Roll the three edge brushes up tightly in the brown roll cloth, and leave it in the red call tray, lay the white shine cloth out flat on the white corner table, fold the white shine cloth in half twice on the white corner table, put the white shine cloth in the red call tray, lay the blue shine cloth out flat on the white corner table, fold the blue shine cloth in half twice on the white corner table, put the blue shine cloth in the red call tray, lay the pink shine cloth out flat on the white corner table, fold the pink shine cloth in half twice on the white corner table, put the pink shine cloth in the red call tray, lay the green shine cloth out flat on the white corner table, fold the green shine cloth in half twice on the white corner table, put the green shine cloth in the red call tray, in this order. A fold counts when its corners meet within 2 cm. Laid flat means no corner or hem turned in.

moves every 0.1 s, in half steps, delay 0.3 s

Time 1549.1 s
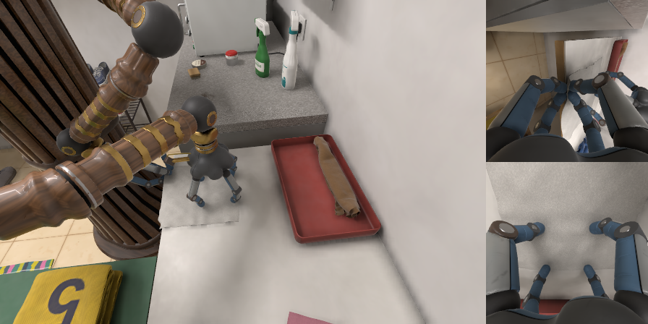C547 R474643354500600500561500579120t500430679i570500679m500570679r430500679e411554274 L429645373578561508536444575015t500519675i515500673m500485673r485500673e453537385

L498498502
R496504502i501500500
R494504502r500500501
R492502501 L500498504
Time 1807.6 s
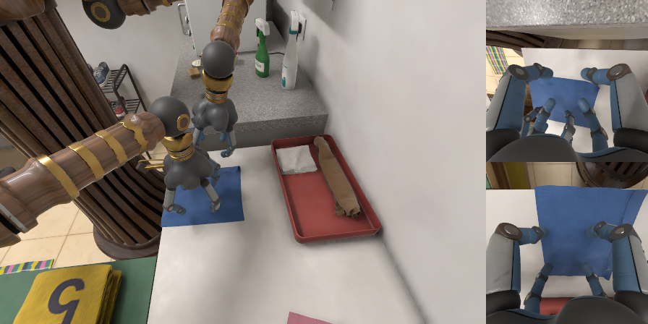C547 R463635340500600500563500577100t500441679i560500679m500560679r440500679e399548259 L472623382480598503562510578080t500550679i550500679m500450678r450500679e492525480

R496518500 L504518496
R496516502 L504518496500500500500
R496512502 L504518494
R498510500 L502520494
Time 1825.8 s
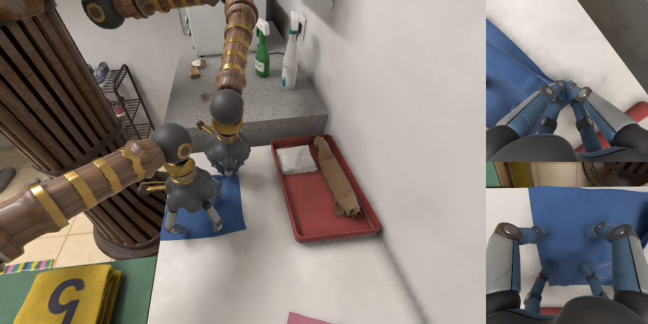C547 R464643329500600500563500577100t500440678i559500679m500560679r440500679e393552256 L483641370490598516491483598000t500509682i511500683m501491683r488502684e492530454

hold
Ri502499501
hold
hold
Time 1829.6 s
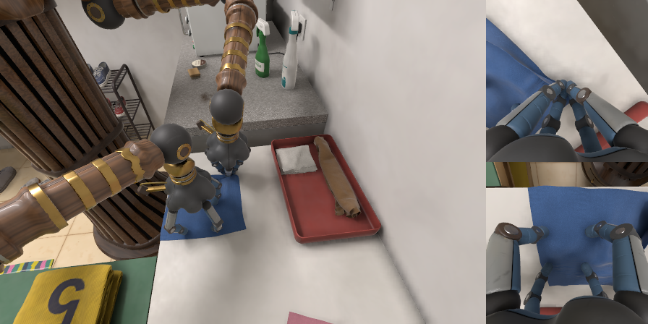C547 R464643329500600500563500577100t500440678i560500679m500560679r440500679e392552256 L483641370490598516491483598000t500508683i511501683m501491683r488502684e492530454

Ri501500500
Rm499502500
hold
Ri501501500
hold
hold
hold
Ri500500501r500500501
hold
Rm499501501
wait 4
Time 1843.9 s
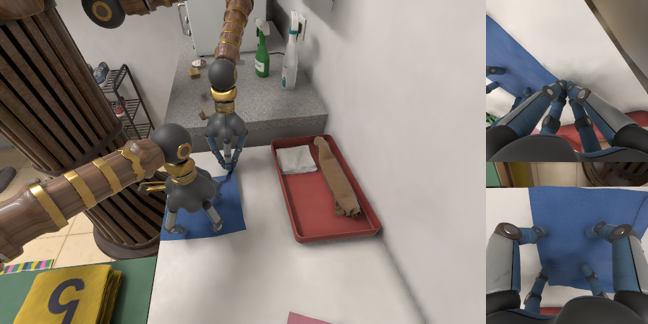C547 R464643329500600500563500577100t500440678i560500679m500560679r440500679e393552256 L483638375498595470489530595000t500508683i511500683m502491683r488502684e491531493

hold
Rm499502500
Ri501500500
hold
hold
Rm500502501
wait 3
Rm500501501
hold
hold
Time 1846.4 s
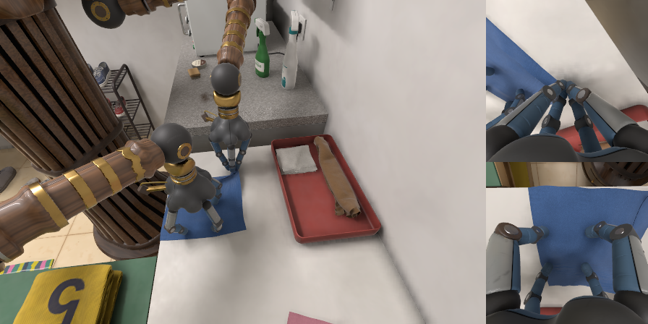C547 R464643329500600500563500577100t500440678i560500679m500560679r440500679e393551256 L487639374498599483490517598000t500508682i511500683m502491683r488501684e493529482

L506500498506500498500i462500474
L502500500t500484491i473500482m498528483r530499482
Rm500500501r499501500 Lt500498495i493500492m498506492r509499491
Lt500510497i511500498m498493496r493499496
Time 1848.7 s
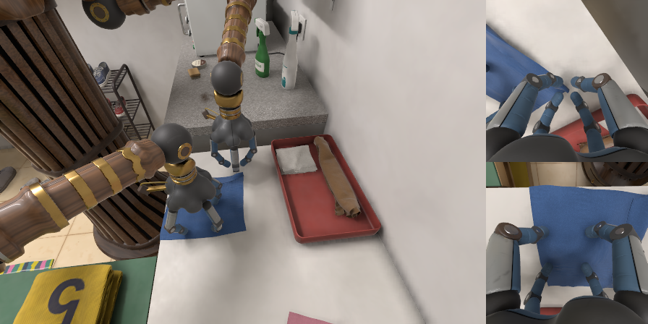C547 R464643329500600500564500577100t500440678i560500679m500560679r440500679e393552256 L489633374500600491490509599029t500524679i525500679m500475679r476500679e492522477

L494498500500504502500t500516499i516500500m500483500r483500500
L492498503500504502500t500517499i518500500m500482500r482500500
L490498503502506500500t500518500i519500500m500481500r481500500
L490496501502508500500t500518500i519500500m500481500r481500500
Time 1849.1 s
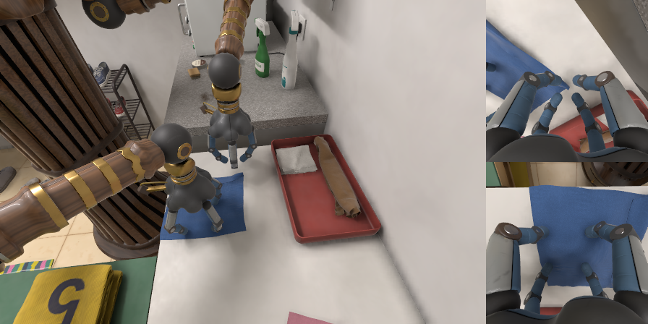C547 R464643329500600500564500577100t500440678i560500679m500560679r440500679e393552256 L488631374500600492491508599048t500534679i533500679m500467679r467500679e492521477

L490496501502508500500t500518500i519500500m500481500r481500500
L490498501502508500500t500517500i519500500m500481500r481500500
L488498501502510500500t500513500i514500500m500486500r486500500
L488498501502512500500t500507500
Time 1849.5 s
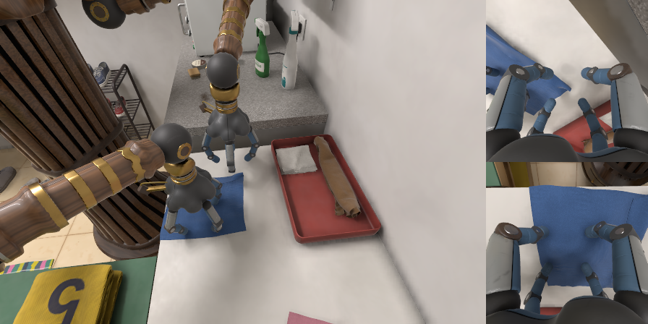C547 R464643329500600500564500577100t500440678i560500679m500560679r440500679e393552256 L486630374499600493496507600093t500557679i555500679m500445679r445500679e492521476

L488498501504512500500e499496488
Rr498501501 L486498501504512502500e499496484
L486498501504514502500
L488498501502514500500
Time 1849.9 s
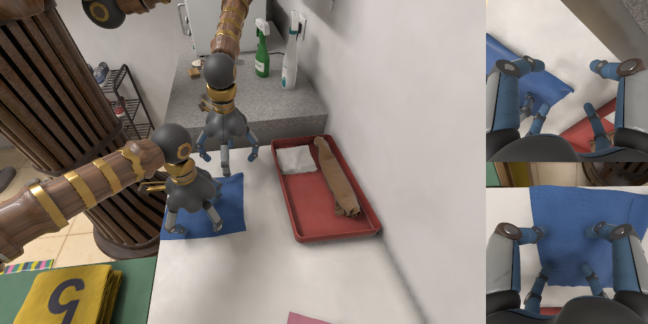C547 R464643329500600500564500577100t500440678i560500679m500560679r440500679e393552256 L484630374498600495504506600124t500572679i571500679m500429679r429500679e492520474

L486498501502514500500
L486498501504514500500
Rm501500500 L486498499504514500500
L486498499504514502500
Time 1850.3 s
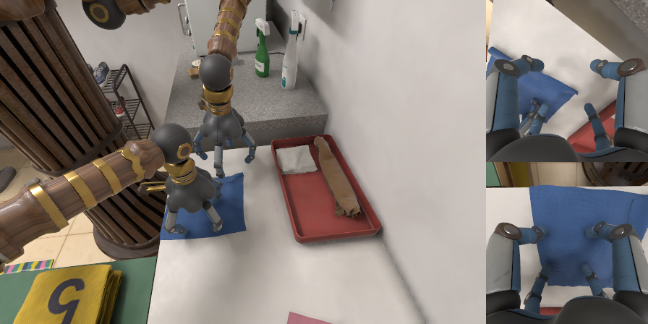C547 R464643329500600500564500577100t500440678i560500679m500560679r440500679e392552256 L481630374498600497515503599124t500572679i571500679m500428679r428500679e492520472

L486498501504516502500
L486498501504516500500
Ri500501500 L486498501504514500500
L488500499504512500500e501500484
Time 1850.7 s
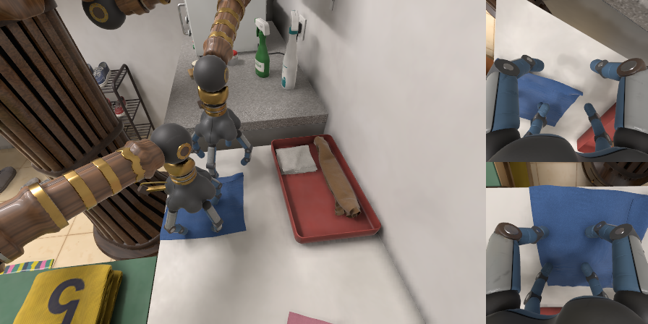C547 R464643329500600500564500577100t500440678i560500679m500560679r440500679e393552256 L478629374497600501526500597124t500572679i571500679m500428679r428500679e492520470

L488500501504512500500e499496482
Ri500501501 L488498501502512500500
Rm501499501 L488498501502512500500
L490498501504512500500
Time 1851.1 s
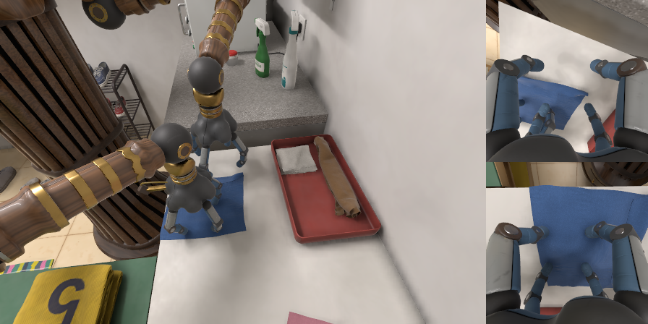C547 R464643329500600500564500577100t500440678i560500679m500560679r440500679e393552256 L476629374497600504536497593124t500572679i571500679m500428679r428500679e491520466

L492500501504510502500
L492500501502508502500
Ri501500500 L492498501500508500500
L492498503502508500500
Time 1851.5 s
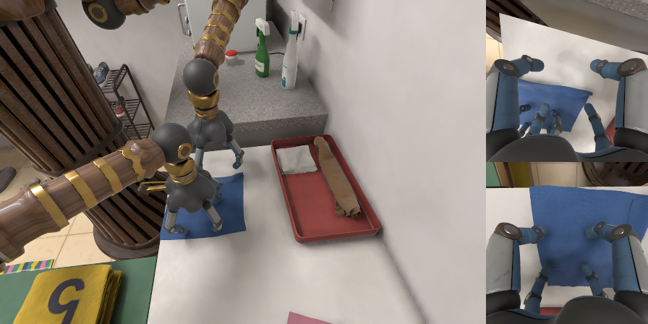C547 R464643329500600500564500577100t500440678i559500679m500560679r440500679e393552256 L473629374498600507544495589124t500572679i571500679m500428679r428500679e491520464

L494500502
L496500500500502500500
L498498500500502500500
L498498502
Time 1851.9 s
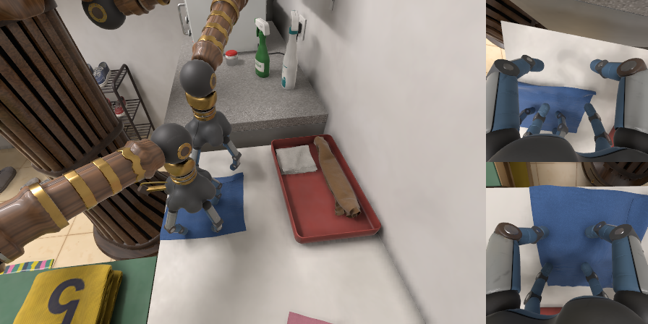C547 R464643329500600500564500577100t500440678i560500679m500560679r440500679e393552256 L472629374498600508550494587124t500572679i571500679m500428679r428500679e491520463

hold
hold
L504500502500506502500t500497500i497500500m500503500r503500500
L508500501502512504500t500495500i495500500m500505500r505500500
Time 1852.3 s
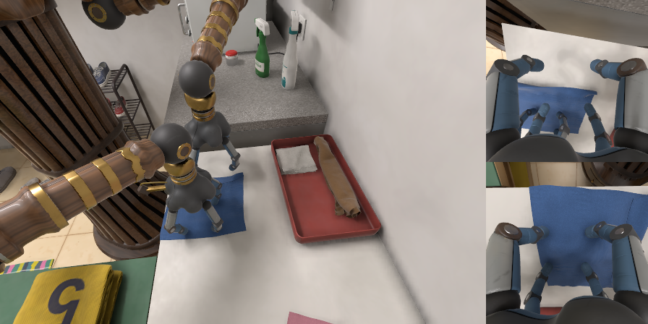C547 R464643329500600500564500577100t500440678i560500679m500560679r440500679e393552256 L472629374498600508550494586124t500572679i571500679m500428679r428500679e491520463

L512502503504518506500t500495500e501508492
Rm500500501 L516502503507522507500t500495500i495500500m500505500r505500500
Rm500501500 L518502503507526509500t500495499i493500499m500507499r508500499
L520502502507528511500t500498500i498500500m500502500r502500500
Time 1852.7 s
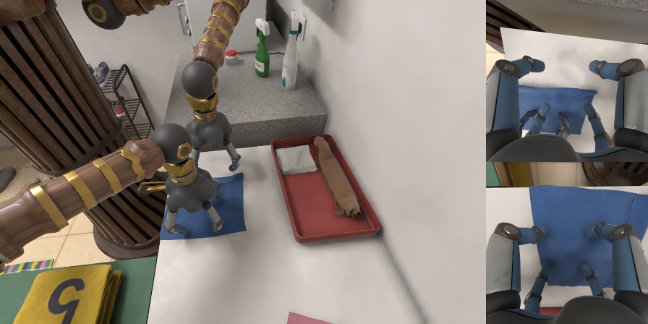C547 R464643329500600500564500577100t500440678i560500679m500560679r440500679e392552256 L473629374496599510558494581116t500568679i568500679m500432679r432500679e491521462

L522504504507528511500
L520504504507530509500e500516478
L518504503507528509500
L518504501507526509500
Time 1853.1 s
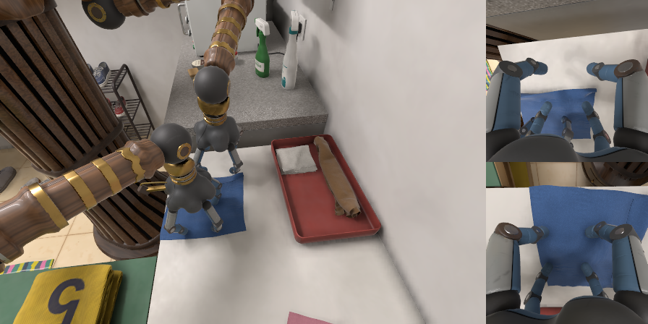C547 R464643329500600500564500577100t500440678i560500679m500560679r440500679e393552256 L478630374490598517574496567109t500564679i564500679m500436679r436500679e492525460

Rm500500501 L516504503507524507500
L514504503506520506500
L508506501504514504500
L504506502502508502500
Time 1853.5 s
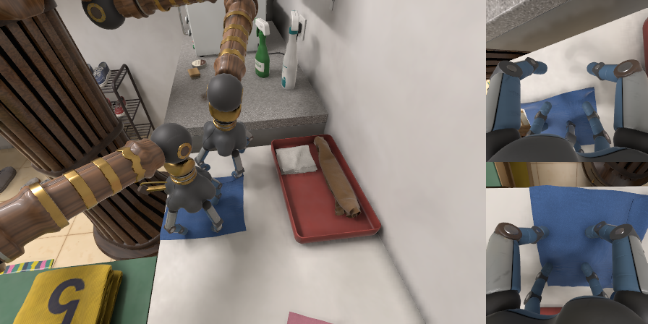C547 R464643329500600500564500577100t500440678i560500679m500560679r440500679e393552256 L482631375487596525586499550110t500565679i564500679m500435679r435500679e492529456

L502508502
L502510502500502500500
L500512502
L500514500e499506492
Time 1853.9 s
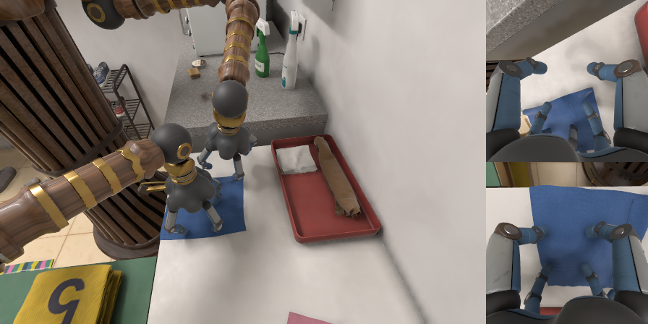C547 R464643329500600500564500577100t500440678i560500679m500560679r440500679e393552256 L483633375487595528590500544110t500565679i564500679m500435679r435500679e492531454

L500514500
L500512500
L498508500
L498506502
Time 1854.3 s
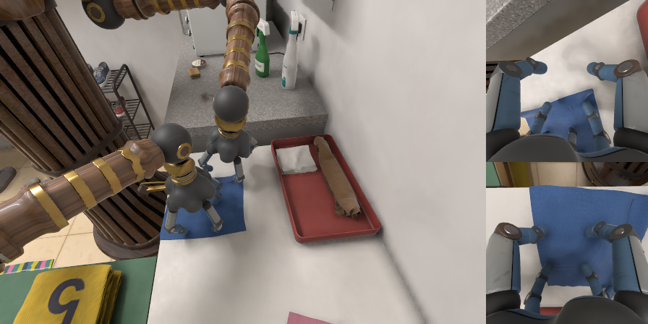C547 R464643329500600500564500577100t500440678i560500679m500560679r440500679e393552256 L484636375487595528590500543110t500565679i564500679m500435679r435500679e492532453

L498504502
L498502502
hold
L500500504
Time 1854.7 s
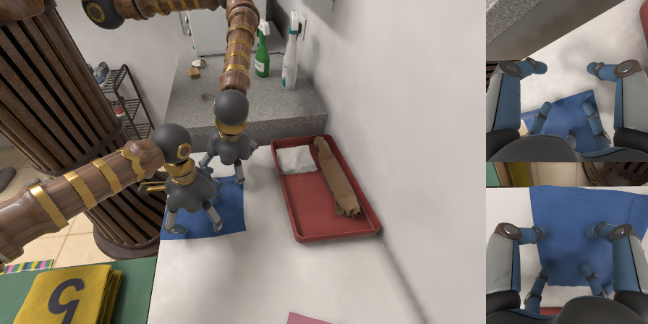C547 R464643329500600500564500577100t500440678i560500679m500560679r440500679e393552256 L483637375487595528590500543110t500565679i564500679m500435679r435500679e492533453

L500500506
L499498508
L499498508
Ri501499501 L499500508
Rm499500500r498500500 L499500510
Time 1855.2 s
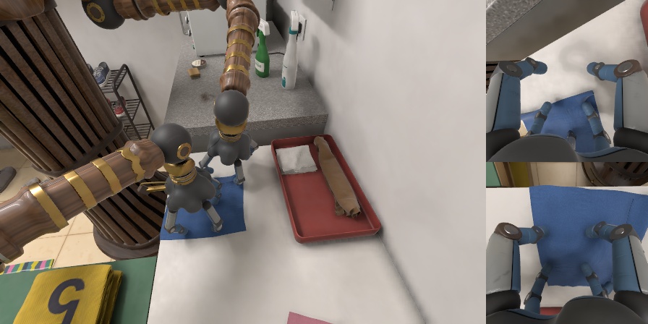C547 R464643329500600500564500577100t500440678i560500679m500560679r440500679e393552256 L484638375487595528590500543110t500565679i564500679m500435679r435500679e492533453

Rm499500500 L499498512
Rm500499500 L499498514
Rm501500500 L497500514
Rm500500501 L497500514
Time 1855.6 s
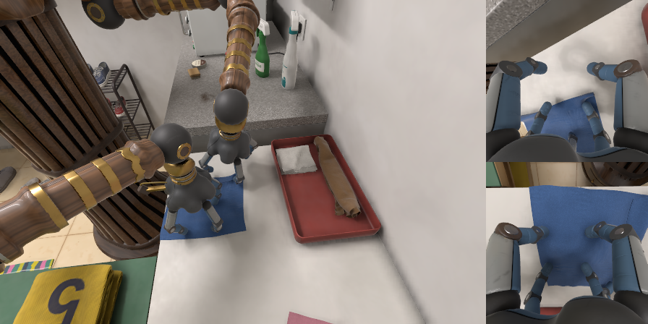C547 R464643329500600500564500577100t500440678i560500679m500560679r440500679e393552256 L483638377487595528590500543110t500565679i564500679m500435679r435500679e492533455

Rr499501501 L499498514
L499498514
L499500514e500498506
L499500514e500498506
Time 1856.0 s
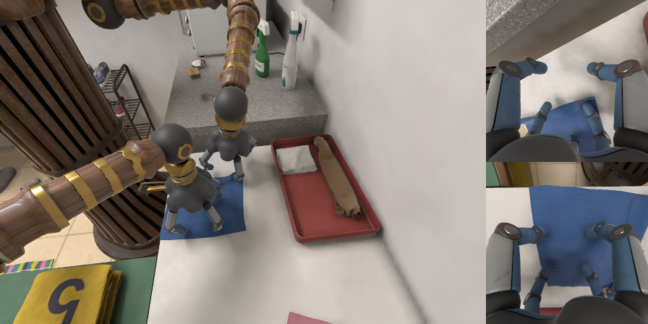C547 R464643329500600500564500577100t500440678i559500679m500560679r440500678e393552256 L483638380487595528590500543110t500565679i564500679m500435679r435500679e493533458

Ri502500500r499501501 L499498512e500500506
L499500512e500500506
L499500512
Rm500501500 L499498512
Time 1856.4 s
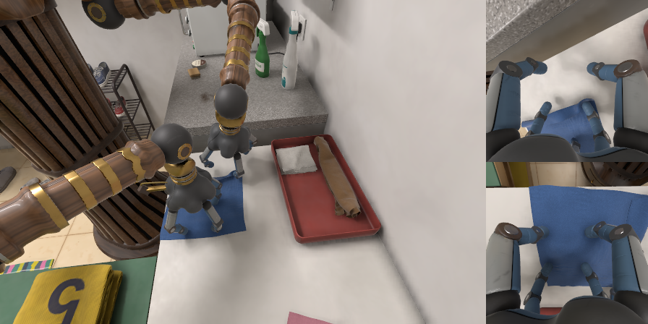C547 R464643329500600500564500577100t500440678i560500679m500560679r440500679e393552256 L483638382487595528590500543110t500565679i564500679m500435679r435500679e493532460

L499498512
L499500510
L499500508
L498500506
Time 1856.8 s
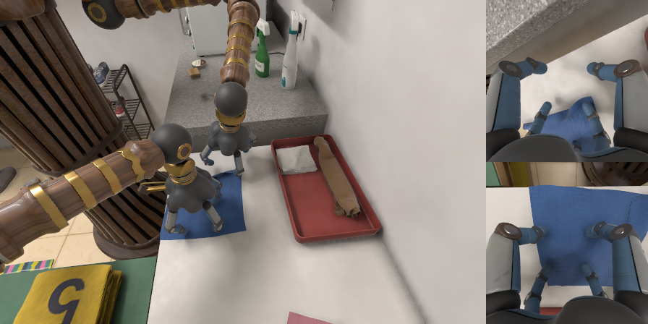C547 R464643329500600500564500577100t500440678i560500679m500560679r440500679e392552256 L483638385487595528590500543110t500565679i564500679m500435679r435500679e493531462

L498498506
hold
Rr499501502
hold
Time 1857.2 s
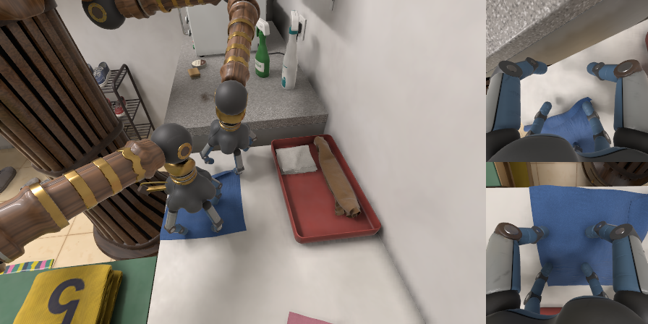C547 R464643329500600500564500577100t500440678i560500679m500560679r440500679e393552256 L483638386487595528590500543110t500565679i564500679m500435679r435500679e493531463

Rm500500501
Rr498501501
Ri501500501
hold
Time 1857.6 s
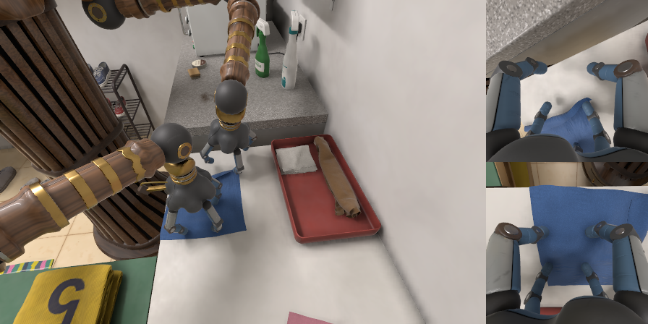C547 R464643329500600499564500577100t500440678i560500679m500560679r441500679e393552256 L483638386487595528590500543110t500565679i564500679m500435679r435500679e493531463

L498496502500498500500
L498494502
L498494504
L498494504
L498494502
L498494502
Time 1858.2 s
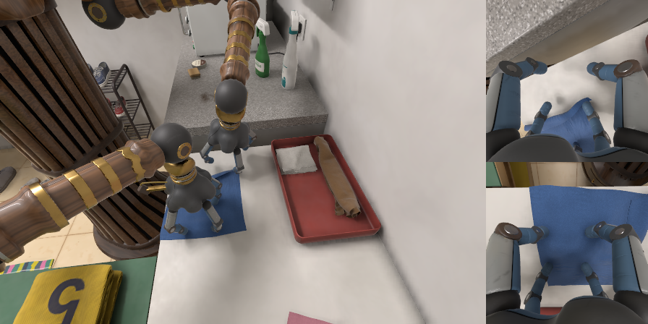C547 R464643329500600500564500577100t500440678i560500679m500560679r440500679e393552256 L483637386487595528590500544110t500565679i564500679m500435679r435500679e493531464

Rr498501500 L498494504
L498494506
L496494506
Ri501500500 L496494504
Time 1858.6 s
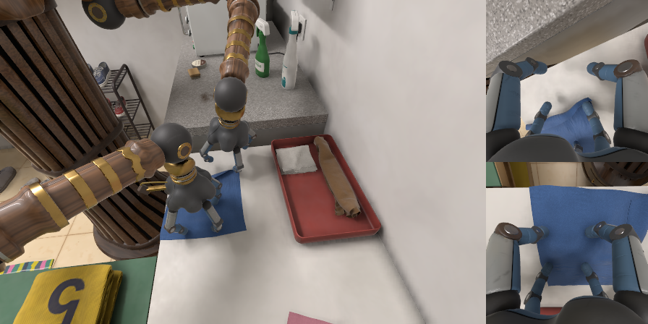C547 R464643329500600500564500577100t500440678i560500679m500560679r440500679e393552256 L482636387487595528590500544110t500565679i564500679m500435679r435500679e493530464

L498496504
hold
hold
hold
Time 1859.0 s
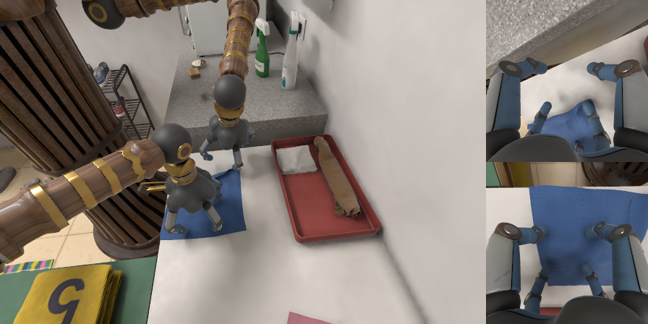C547 R464643329500600500564500577100t500440678i560500679m500560679r440500679e392552256 L482635387487595528590500544110t500565679i564500679m500435679r435500679e493529465

R498508502
hold
R498506500
L500500500
R500506498
R500506496m499500500 L498500500
R500506494r498500501
R499506492
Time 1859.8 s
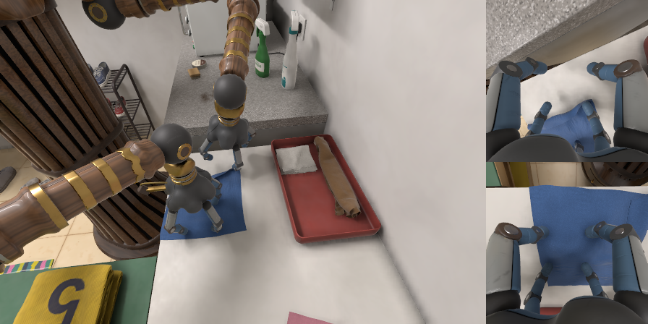C547 R464643329500600500563500577100t500440678i560500679m500560679r440500679e392552256 L482635387487595528590500544110t500565679i564500679m500435679r435500679e493529465

R499506492 L500502500
R499506492i500499500
R499506492 L498502502
R499506492r497498501
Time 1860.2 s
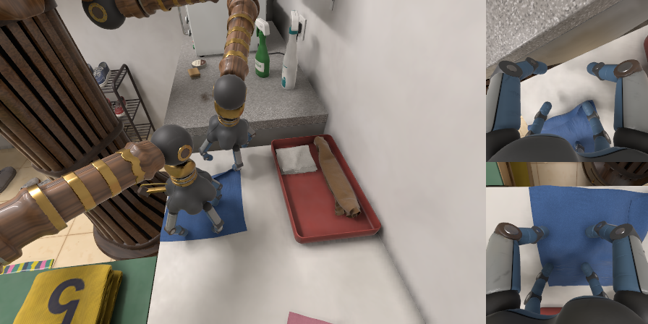C547 R464643328500600500563500577100t500440678i561500679m500560679r441501679e392552256 L482635387487595528590500544110t500565679i564500679m500435679r435500679e493530465

R499506492 L498502500
R499506492
R500506494i499500500
R500506496
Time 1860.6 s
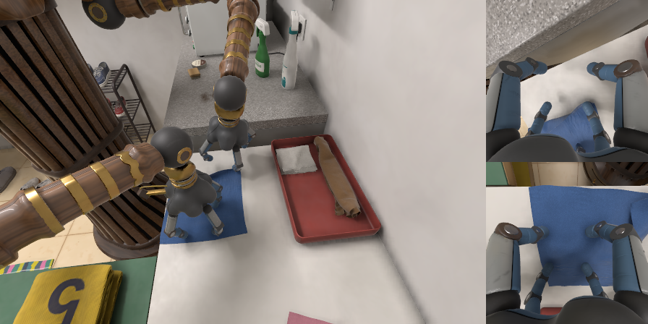C547 R465643326500600500563500577100t500440678i561500679m500560679r441501679e391552255 L482635387487595528590500544110t500565679i564500679m500435679r435500679e493530465

Rr497498501
Rr497498501 L498500502
Rr496498502
hold
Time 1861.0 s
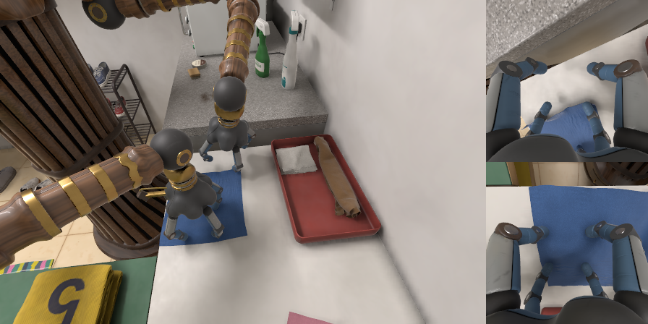C547 R465643325500600500563500577100t500440678i560500679m500560679r441500679e390552255 L482636387487595528590500544110t500565679i564500679m500435679r435500679e493530465

hold
Ri499500500 L500494500
Rr496499501 L498488498500500502500
R498508500500500504500 L498488496
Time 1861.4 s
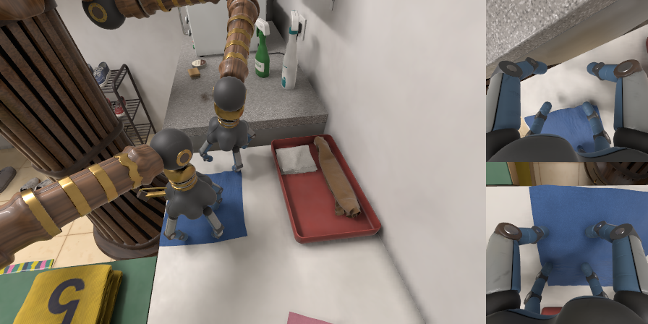C547 R465643325500600499563500577100t500440678i560500679m500560679r441500679e391551255 L482636387487595528590500544110t500565679i564500679m500435679r435500679e493530465

Rm499500501 L498490496e499496490
Ri499500500 L495494490e499496484
L495498484
L494500478
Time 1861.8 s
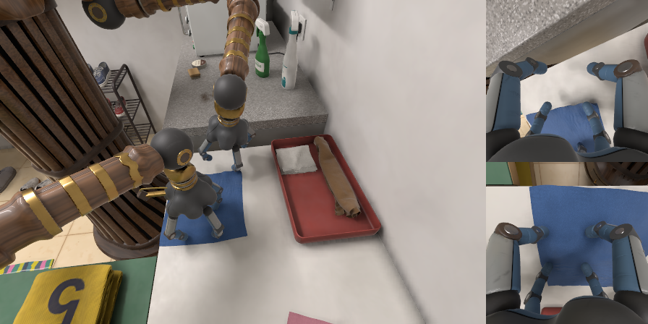C547 R465643325500600499563501578100t500440678i560500679m500560679r441500679e391551255 L482634386486595528590501544110t500565679i564500679m500435679r435500679e493529464

Ri501500500 L496500474
Rr496500501 L496502476
Rr495500501 L497502482
L499504490
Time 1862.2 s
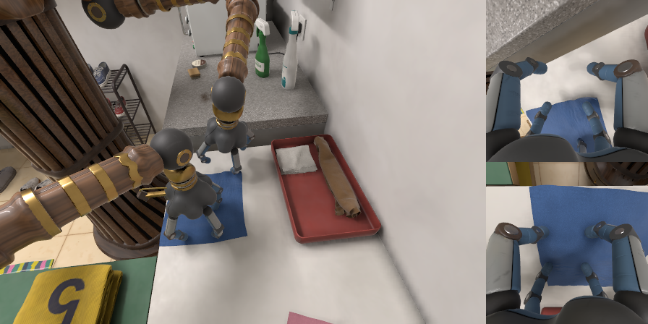C547 R465643325500600500563500578100t500440678i559500679m500560679r441500679e390551255 L481633381486595528590501544110t500565679i564500679m500435679r435500679e493530459

L500506496
L498510500
L498512500
L500512500e499506492
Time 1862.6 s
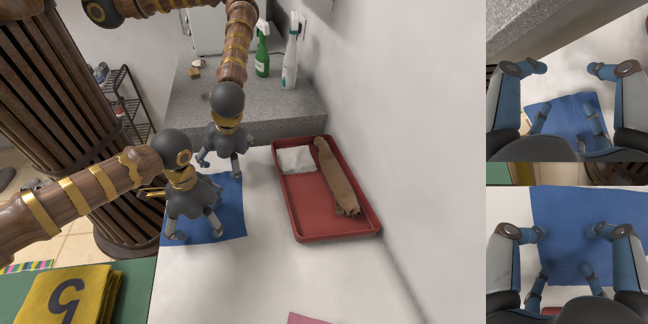C547 R465643325500600500563500578100t500440678i560500679m500560679r440500679e390551255 L481635378486595528590501544110t500565679i564500679m500435679r435500679e493532456

Rm500499500 L500508500
L500504502
L500502504
L500500506
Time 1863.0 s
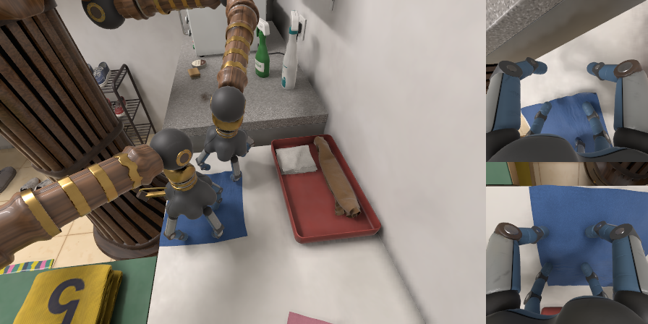C547 R465643325500600500563500578100t500440678i560500679m500560679r440500679e390552255 L481637378486595528590501544110t500565679i564500679m500435679r435500679e492532456

Ri499500500 L502500506
L502500506
Rr496500500 L503498508
L505498510
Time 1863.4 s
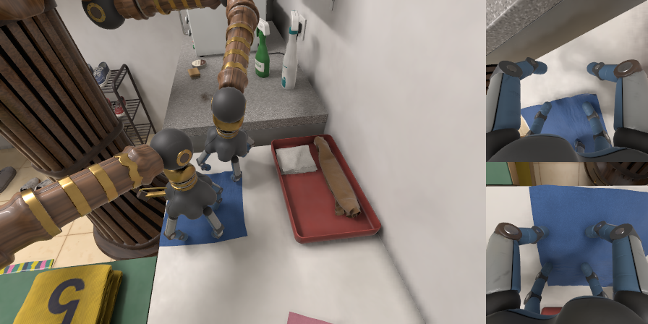C547 R465643325500600500563500578100t500440678i560500679m500560679r440500679e391551255 L481638379486595528590501544110t500565679i564500679m500435679r435500679e493533456

L505498510
Rm500500501 L505500512
Rr497500501 L507500511
Ri500501500 L507500511
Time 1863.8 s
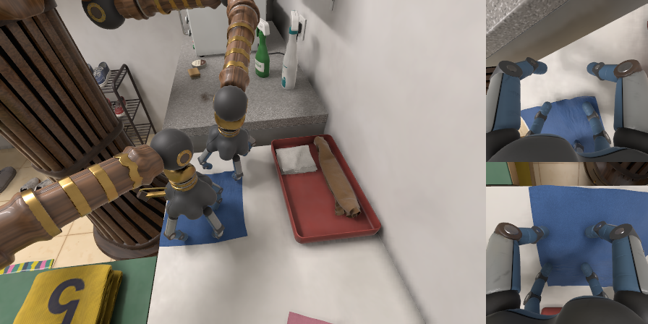C547 R465643325500600500563500578100t500440678i560500679m500560679r439500678e390552255 L482638380486595528590501544110t500565679i564500679m500435679r435500679e493533458

L505498512
Rr498501501 L505498512
L507498509
L507500509
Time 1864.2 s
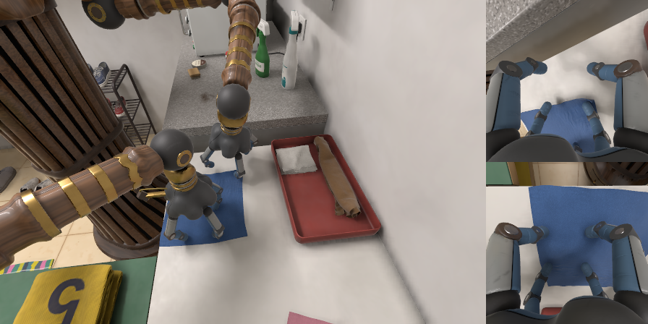C547 R465643325500600500563500578100t500440678i560500679m500560679r439500678e390552255 L484638382486595528590501544110t500565679i564500679m500435679r435500679e493533460

L507500511e500498500
Rr498500501 L507500511
Rr499500501 L507498509
Rm500500501r499500502 L507500509
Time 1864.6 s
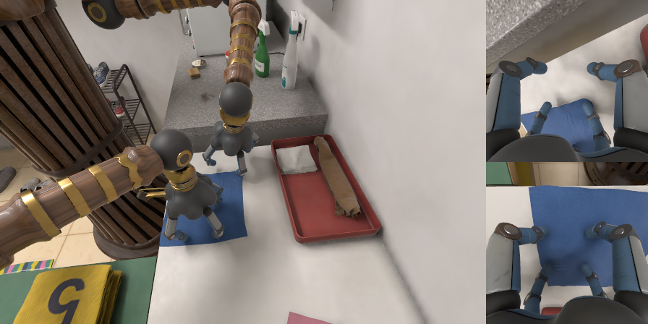C547 R465643325500600500563500578100t500440678i560500679m500560679r439500678e390552255 L485638384486595528590501544110t500565679i564500679m500435679r435499679e493532462

Ri500499500 L509500509
L509500509
R498508502 L509498509
L507498507
